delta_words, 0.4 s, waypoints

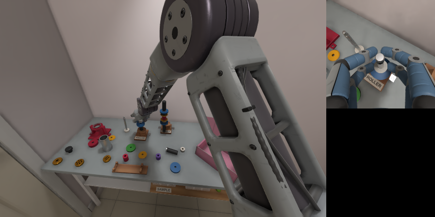R -156 436 594, -34 72 60, 87 0 49, 5, tips 19 -13 143, 18 8 142, -18 19 146, -18 -19 146. Base. Camera 1359, 0 52 85, 100 0 0

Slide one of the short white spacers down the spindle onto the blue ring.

R down 16 tipaway 0 close 1t500499501i500500500m500488496r500512496 B500500500
